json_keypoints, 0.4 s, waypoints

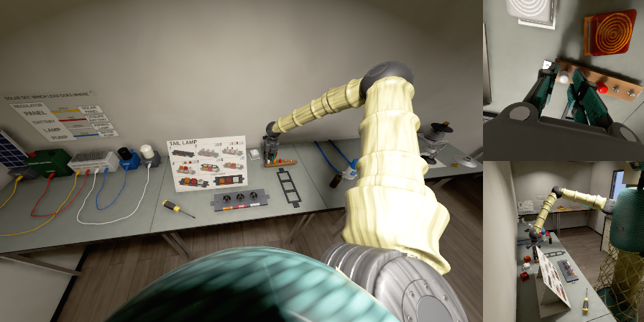R 742 -471 61, 0 0 -100, -24 -97 0, 27. Base. Head -22 46. Camera 125 -31 807, 64 -26 -72, -37 -93 0
{"arm": {"points": [741.4, -471.0, 180.8, 747.6, -448.5, 60.7, 736.4, -494.5, 60.9]}, "base": [0.0, 0.0, 0.000], "head": [-0.383, 0.804]}

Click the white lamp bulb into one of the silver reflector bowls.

{"arm": {"points": [740.4, -471.0, 173.0, 746.6, -448.6, 52.9, 735.5, -494.5, 53.0]}, "head": [-0.382, 0.804]}
